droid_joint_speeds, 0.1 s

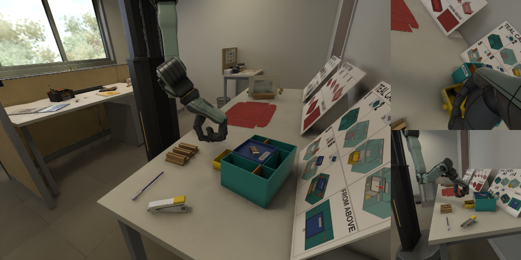R joints 41 9 103 32 -100 -71, 490 -211 858, -1 -9 -100, 78 62 -7, 0, tips 22 47 129, 25 63 131, 8 52 89, -13 49 80. Torso joints 686. Base. Camera 832 -624 1154, -64 64 -41, 73 68 -7

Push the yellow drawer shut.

[-0.14, -0.05, 0.11, -0.46, 0.09, 1.07, 1.00, 0.009, 0.030, -0.008, 0.009, -0.027, -0.008, 0.001, -0.001, -0.015, 0.000, 0.004, -0.014, 0.000, 0.000, 0.000, 0.00]
